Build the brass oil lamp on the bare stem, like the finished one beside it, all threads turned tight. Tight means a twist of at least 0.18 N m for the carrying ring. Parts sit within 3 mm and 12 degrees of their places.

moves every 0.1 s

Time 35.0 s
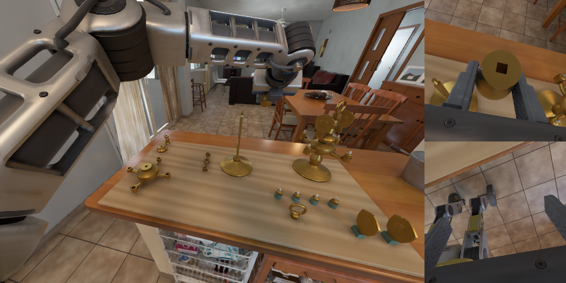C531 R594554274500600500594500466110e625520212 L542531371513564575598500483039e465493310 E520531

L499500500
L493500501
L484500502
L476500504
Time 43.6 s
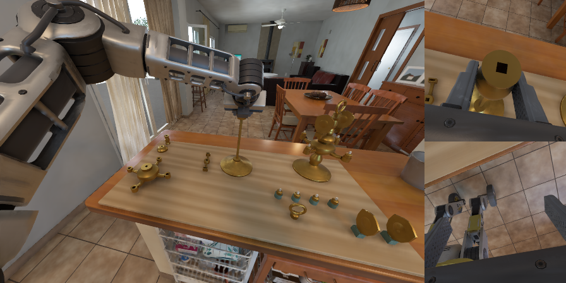C531 R594554274500600500594500466110e625520212 L524543374514563576598500482039e448495314 E520531

hold
L500500500
L500491499
L500480499
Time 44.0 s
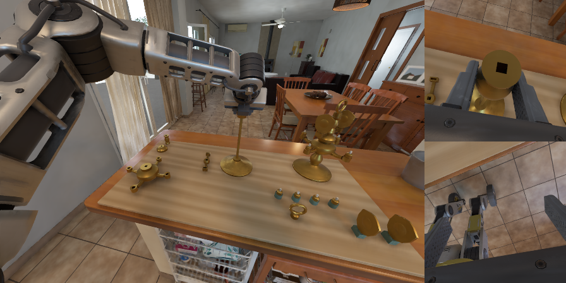C531 R594554274500600500594500466110e625520211 L524542374514565575598500482039e448494313 E520531

L501474499
L507479499
L514486498
L520492497
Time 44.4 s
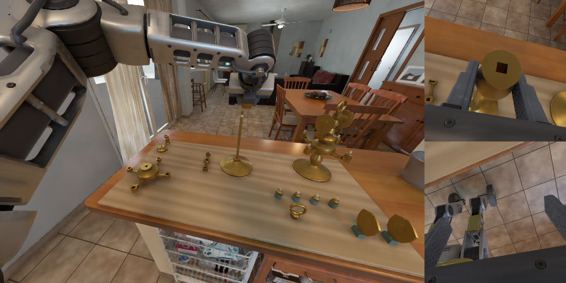C531 R594554274500600500594500466110e625520212 L528533373514565575598500482039e450492312 E520531

L523495496
L524496496
L523497496
L521497496e522499495
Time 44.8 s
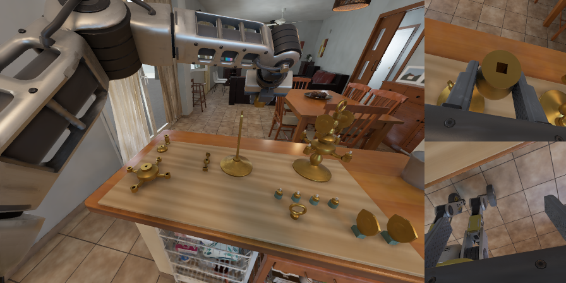C531 R594554274500600500594500466110e625520212 L538532372514565575598500482039e460493311 E520531

L518497497501499500500
L511497498
hold
hold
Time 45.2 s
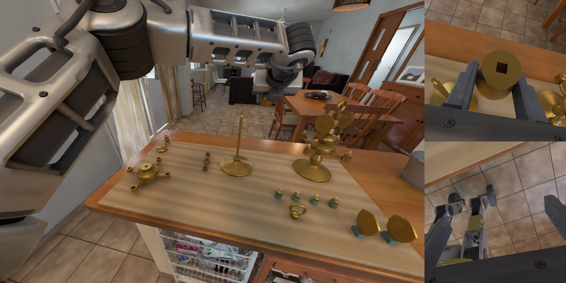C531 R594554274500600500594500466110e625520212 L542531371513564576598500483039e466493309 E520531

hold
L500489500
L500481499500499500500
L500486498500494500500
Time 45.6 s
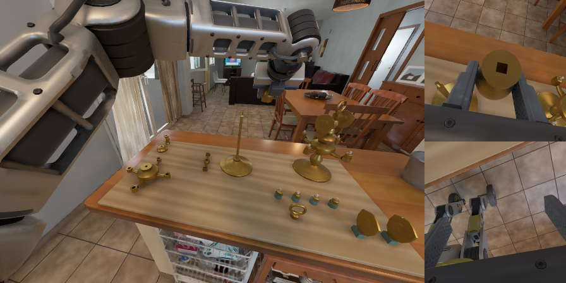C531 R594554274500600500594500466110e625520212 L542526371512564576599500484039e466492308 E520531

L500498497500489500500
L501507497500486500500
L500511497500486500500
L500510498500488500500
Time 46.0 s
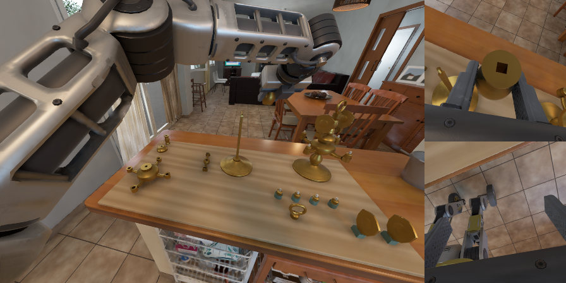C531 R594554274500600500594500466110e625520212 L542529370497564576600500504039e474493306 E520531

L500507498500491500500
hold
hold
L499499500
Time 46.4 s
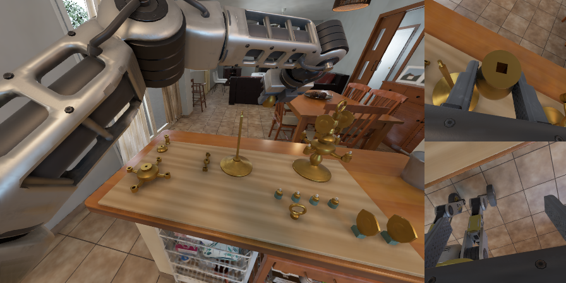C531 R594554274500600500594500466110e625520212 L542531369492565576599500510039e478495305 E520531

hold
L499500500
L492500502
L483500504
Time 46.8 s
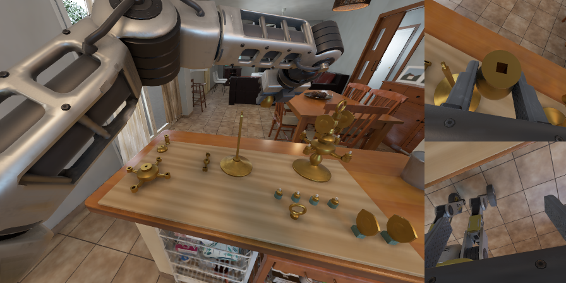C531 R594554274500600500594500466110e624520212 L540531370492564576600500510039e476494306 E520531

L475500506
L471501507
L471501507
L472502506
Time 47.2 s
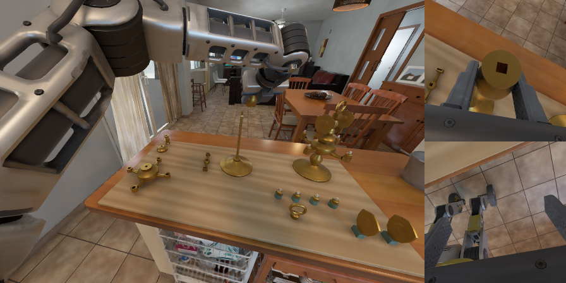C531 R594554274500600500594500466110e625520212 L528532373493564576600500510039e465492309 E520531

L480506504
L489511502
L496514501
L498515500
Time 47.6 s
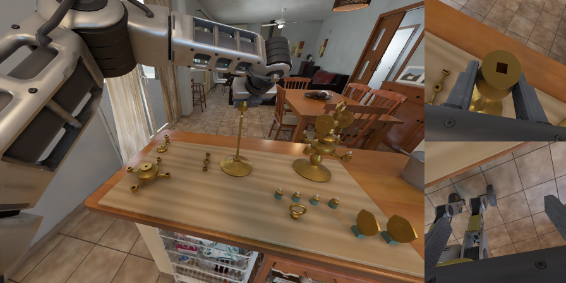C531 R594554274500600500594500466110e625520212 L523537374492565576600500510039e459492311 E520531

L500516500e501502501
L500516500
L501516499
L500515499
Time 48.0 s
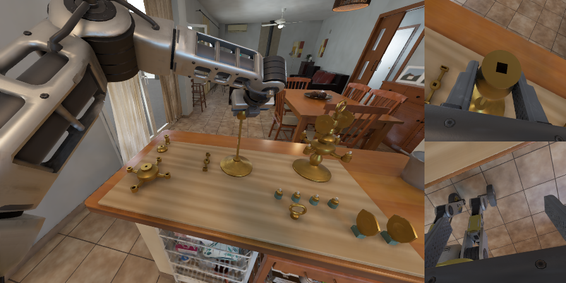C531 R594554274500600500594500466110e625520212 L523544374492565576600500510039e459494312 E520531

L500509500
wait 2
L500499499
L500501499
L500512500
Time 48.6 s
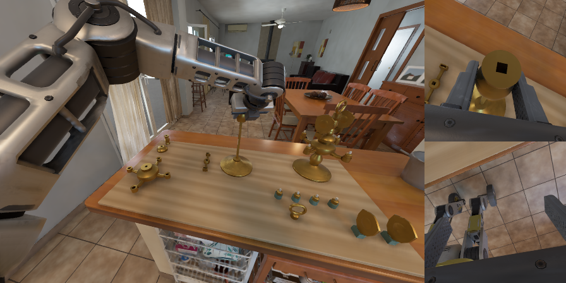C531 R594554274500600500594500466110e625520212 L523546374492565576600500510039e460495312 E520531

L500526500
L500538500
L500545500
L500548500
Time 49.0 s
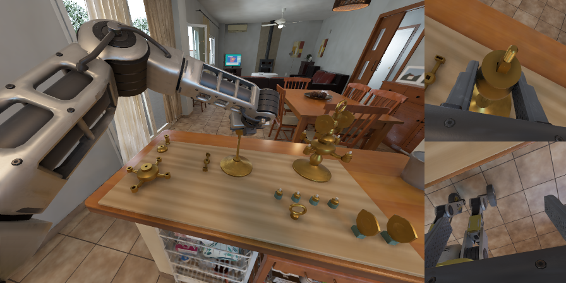C531 R594554274500600500594500466110e625520212 L523561374492564576600500510039e461501315 E520531

L500548499e510521507
L500548499e508528509
L500544500e504532510
L499535500
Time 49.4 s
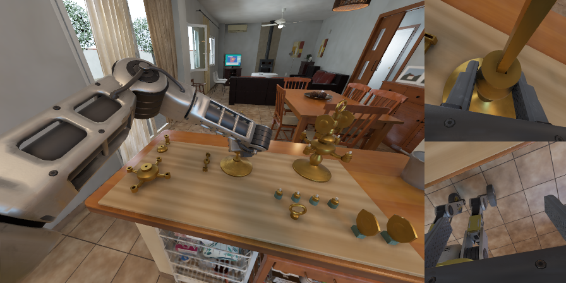C531 R594554274500600500594500466110e625520211 L523582374492565576600500510039e465513319 E520531

L500524500
L500512499
L500503499
hold
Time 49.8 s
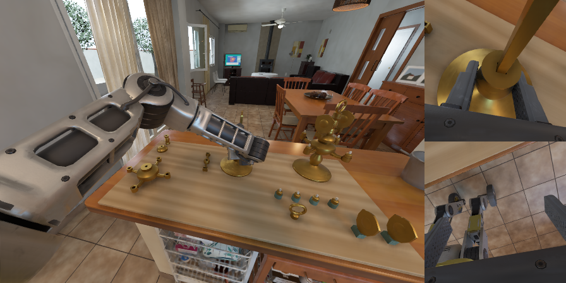C531 R594554274500600500594500466110e625520212 L523589374492564576600500510039e466518320 E520531

hold
L500500500500500500525
hold
hold
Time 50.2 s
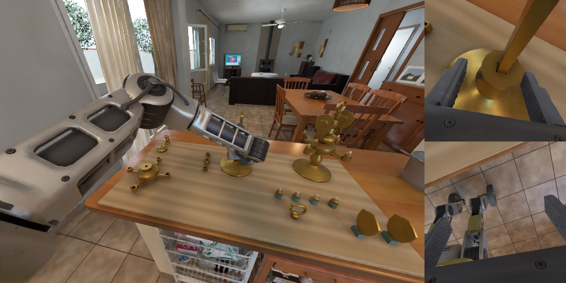C531 R594554274500600500594500466110e625520212 L523589374492564576600500510064e466518320 E520531

hold
L500499498
L501491489
L501482479
L497476471500498500503
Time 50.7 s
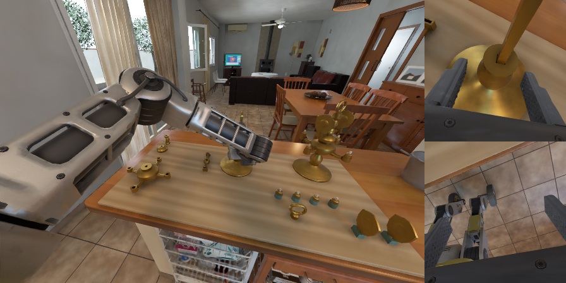C531 R594554274500600500594500466110e625520212 L523585369493564576600500510064e465514320 E520531

L490476469500497500515
L473482474500493500500
L456491481500489500512e477484499
L447498487500487500500e472488500
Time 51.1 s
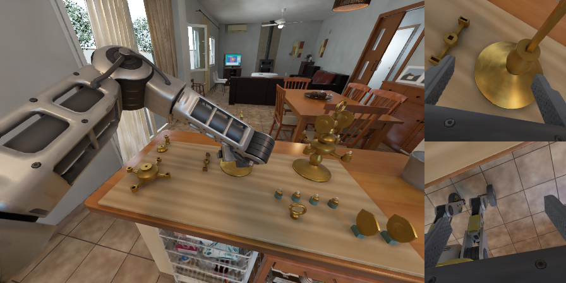C531 R594554274500600500594500466110e625520212 L512577358485564575598500520091e458506318 E520531

L443502491500486500509e469494501
L442504493499485500500e467496500
L442505493499485501506e465500500
L442504493500486501500e460509501
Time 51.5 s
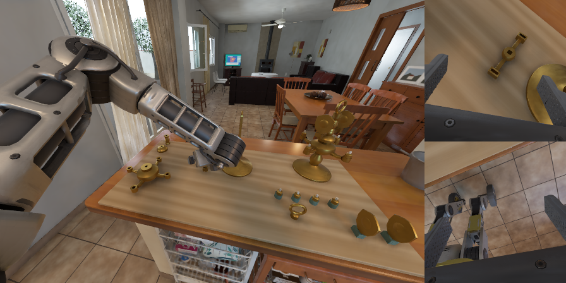C531 R594554274500600500594500466110e625520212 L488578354470565570592500540106e443505318 E520531

L442504493500486500503e456512499
L442504493500486500500e458508495
L443503492500486501500e461503491
L444503492500486501500e460506489
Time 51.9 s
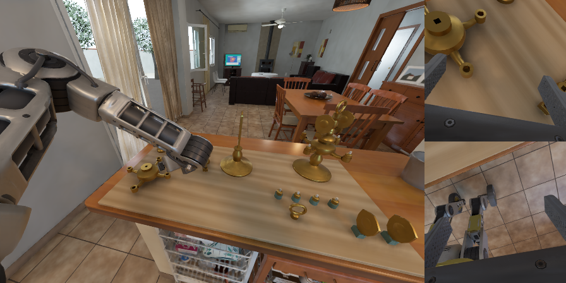C531 R594554274500600500594500466110e625520212 L462580350456564562582500558109e424508316 E520531

L446504492500487500500e456516487
L455504493500489500500e462517487
L467502495500491501500
L483500498
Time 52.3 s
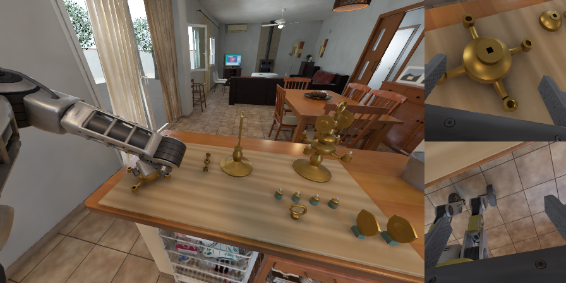C531 R594554274500600500594500466110e625520212 L443581347446564554571500571109e408514310 E520531

hold
L499500500
hold
L500502500
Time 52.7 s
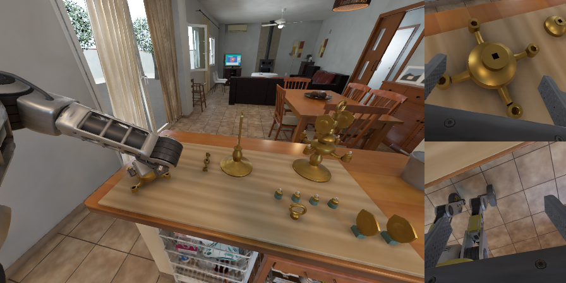C531 R594554274500600500594500466110e625520212 L441581347445564554570500571109e407514310 E520531

L497509503e497509501
L493518507e494518501
L491524510e493524501
L490525510e493521500
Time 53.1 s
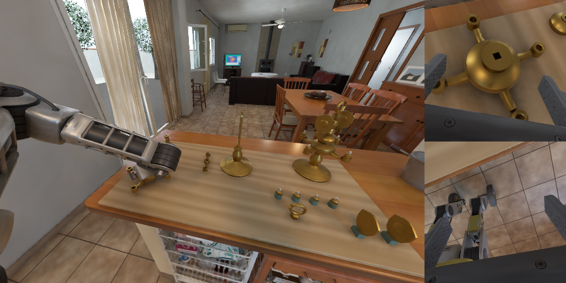C531 R594554274500600500594500466110e625520212 L439587349445564554570500572109e405521310 E520531

L489522510e495514499
L489519511e492512497
L489516511e492515496
L490512510
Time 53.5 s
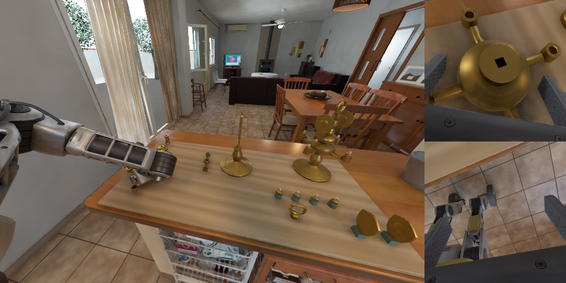C531 R594554274500600500594500466110e625520212 L434597354445564554570500572109e402527309 E520531

L494506506
L498502501
hold
L500500500500500500460
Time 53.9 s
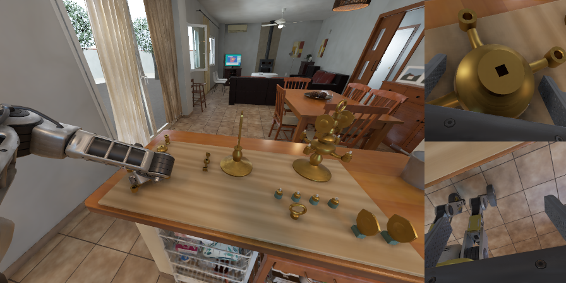C531 R594554274500600500594500466110e625520212 L432598356445564554570500571109e401528309 E520531

L500500500500500500460
L501500500500500500460
L500500500500500500460
L500500500500500499490
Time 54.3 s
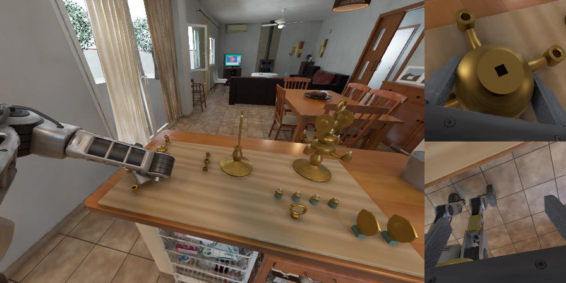C531 R594554274500600500594500466110e625520212 L432598356445564554570500572078e402528309 E520531

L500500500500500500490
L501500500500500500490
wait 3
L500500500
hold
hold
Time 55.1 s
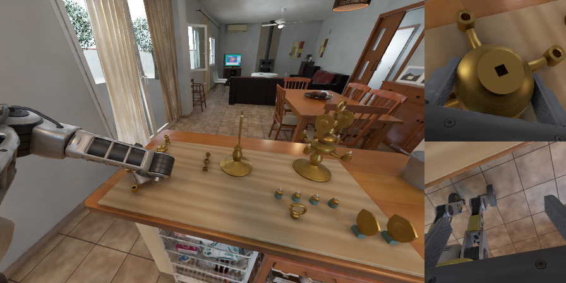C531 R594554274500600500594500466110e625520212 L432598356445564554570500572078e401528309 E520531

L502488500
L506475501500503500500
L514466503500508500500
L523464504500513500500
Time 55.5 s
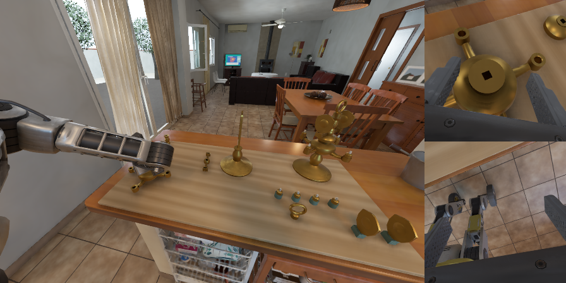C531 R594554274500600500594500466110e625520212 L437587356450564558576500565079e400525307 E520531

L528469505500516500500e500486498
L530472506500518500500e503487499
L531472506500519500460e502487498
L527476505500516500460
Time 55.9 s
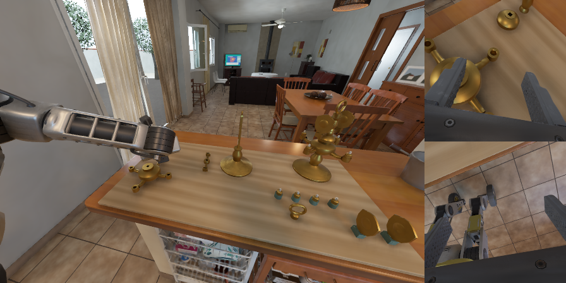C531 R594554274500600500594500466110e625520212 L450575359467564569590500543051e400520306 E520531

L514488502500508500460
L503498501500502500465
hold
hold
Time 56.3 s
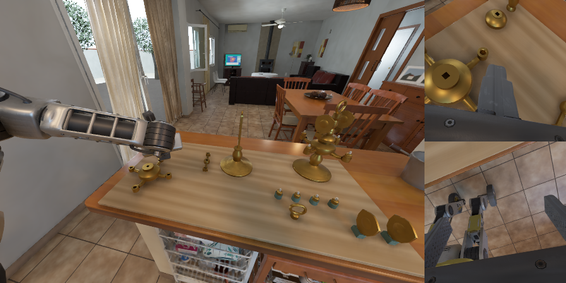C531 R594554274500600500594500466110e625520212 L452573359470564571592500539000e400519306 E520531

L494504492500497500540
L488509483500495500540
L483513476500493500540
L480516473500491500540
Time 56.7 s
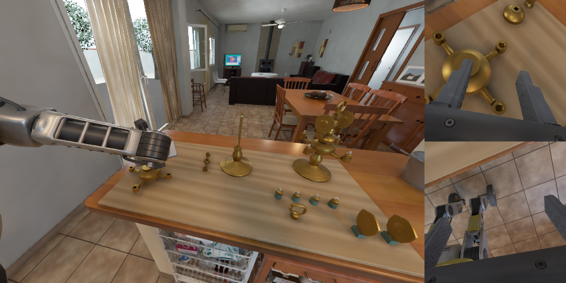C531 R594554274500600500594500466110e625520212 L446577351464564568589500546067e398521304 E520531

L482514476500492500540
L486510482500494500530
L493505490
L498502497
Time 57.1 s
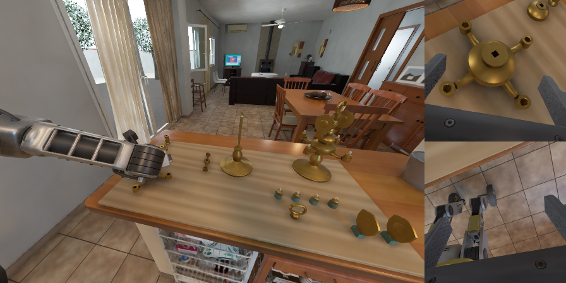C531 R594554274500600500594500466110e625520212 L441581345460564565585500553110e395524302 E520531

hold
hold
L497509505500499500500e503500502
L494519510e501502502
L493524512e499508501
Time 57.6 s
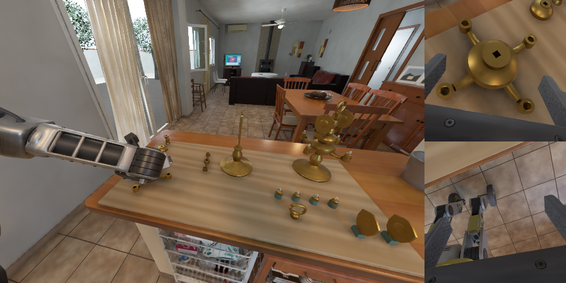C531 R594554274500600500594500466110e625520212 L440585347459564565585500553110e395525303 E520531

L492525513e498515500
L491523514e497514499
L491520514e498510499
L492516513e499510499
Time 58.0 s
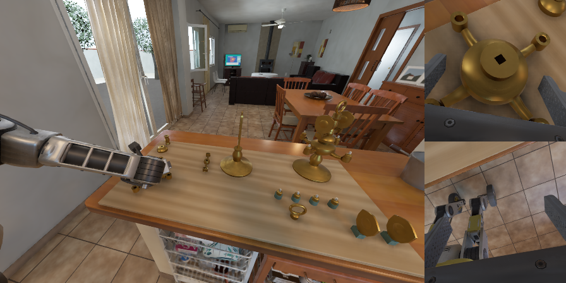C531 R594554274500600500594500466110e625520212 L436595353459564565585500553110e395530303 E520531

L493512512e497508498
L495506507
L498502502
hold
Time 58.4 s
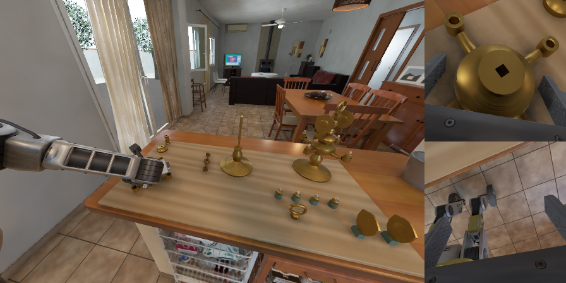C531 R594554274500600500594500466110e625520212 L434599356459564565585500553110e394532302 E520531

L501500500500500500460
L500500500500500500460
L500500500500500500460
L500500500500500500460
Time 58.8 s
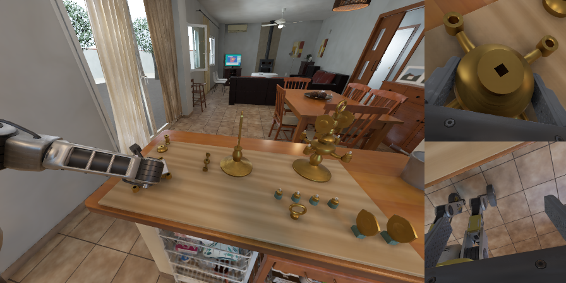C531 R594554274500600500594500466110e625520212 L434599356459564565585500553079e394532302 E520531

L500500500500500500490
L500500500500500500490
L500500500500500500490
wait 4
L502488500500501500500
L505475500500503500500
L514467501500507500500
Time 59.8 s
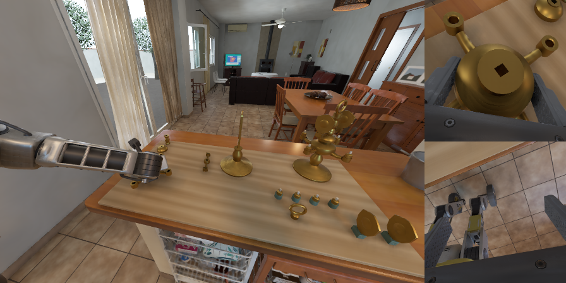C531 R594554274500600500594500466110e625520211 L436592356462565566586500550080e393531301 E520531

L523465502500512500500
L530466503501516500500
L533468502501517500500
L533470502500517500500
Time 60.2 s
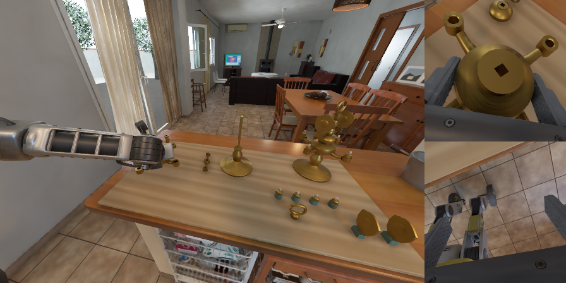C531 R594554274500600500594500466110e625520212 L449578357478565573596500529080e392527300 E520531

L533470502500517500500e504487502
L534470502501518500500e505485502
L533470501501518500500
L533470501500517500500
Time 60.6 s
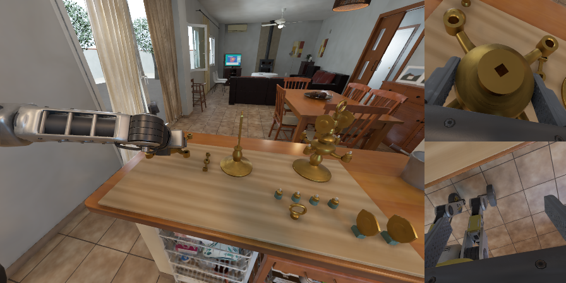C531 R594554274500600500594500466110e625520212 L462567358496564576600500505080e394522301 E520531

L533470501500517500500
L533470501500518500500
L533469501501518499500
L533469500501517499500
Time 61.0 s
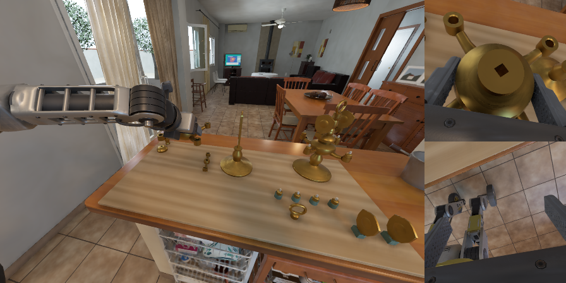C531 R594554274500600500594500466110e625520212 L478552359519564574597500475080e397517302 E520531

L532470500500517500500
L532470500500517500500e510486504
L532470499501517500500e511485504
L532470499501517500500e511486504
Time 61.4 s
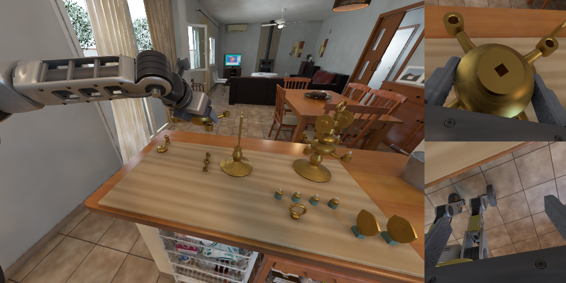C531 R594554274500600500594500466110e625520212 L492540359537565567587500451080e401512305 E520531

L531471499500517499500
L525476499500514499500
L518482499500510500500
L509490499500505500500
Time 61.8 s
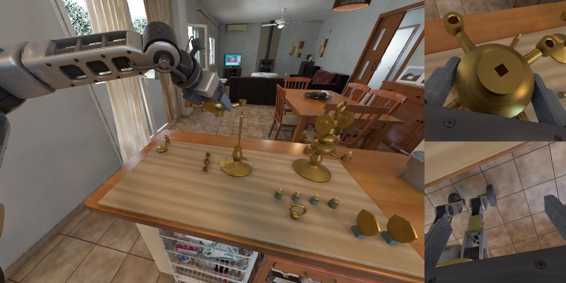C531 R594554274500600500594500466110e625520211 L502531359549565558576500435080e407508307 E520531

hold
L500499500
hold
L501499500
L507500504501500500500
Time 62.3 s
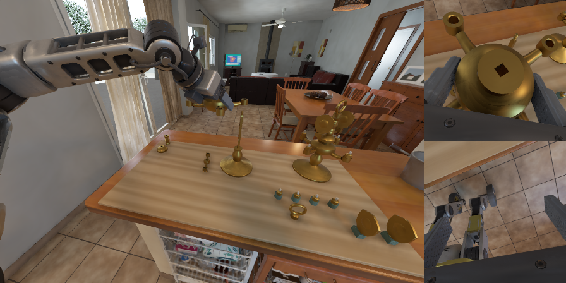C531 R594554274500600500594500466110e625520212 L503530359550565558576500435080e407507307 E520531

L514500509
L521500513
L525499516
L526499516
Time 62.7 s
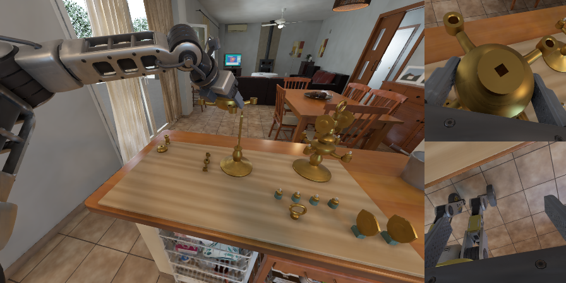C531 R594554274500600500594500466110e625520211 L511531365549565558576500435080e416506312 E520531

L526499516e527494509
L526500516e528495508
L524500515e526498507
L517504511e518501506
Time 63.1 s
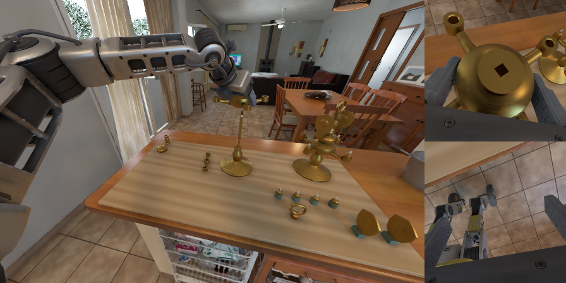C531 R594554274500600500594500466110e625520211 L524532373549565558576500435080e428504316 E520531

L510509506
L504513502
L500515500
L499515499
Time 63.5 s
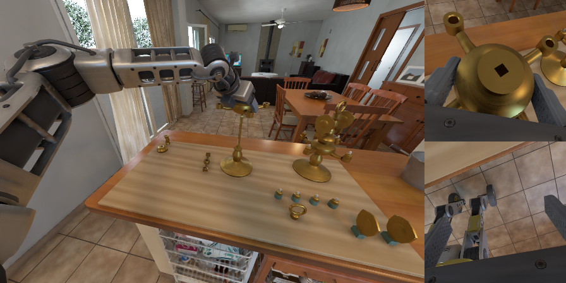C531 R594554274500600500594500466110e625520211 L525538374550564558576500435080e430507317 E520531

L499515499
L500516500
L500514500
L499508500
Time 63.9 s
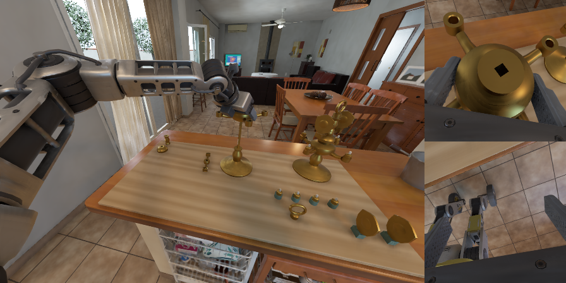C531 R594554274500600500594500466110e625520212 L525545374550564558576500435080e430510318 E520531

L499502500
hold
hold
L500511500
L500523500
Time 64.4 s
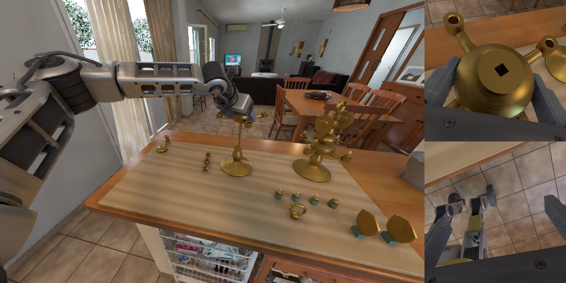C531 R594554274500600500594500466110e625520212 L525547374550564558576500435080e430511319 E520531

L500535500e500511503
L499541500
L499543500
L500540500
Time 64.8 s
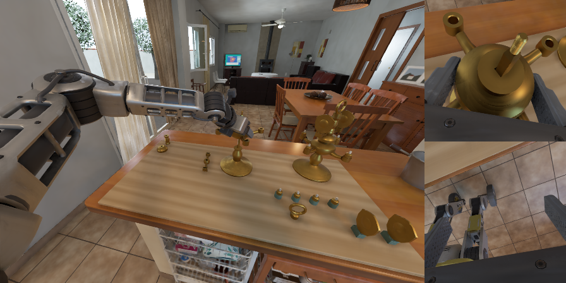C531 R594554274500600500594500466110e625520212 L525564374550564558576500435080e430517321 E520531

L500532500
L499522500
L499510500
hold
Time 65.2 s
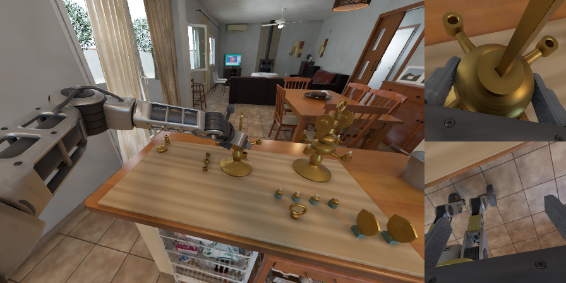C531 R594554274500600500594500466110e625520212 L525575374550564558576500435080e430523322 E520531

hold
L500500500500500500530
hold
hold
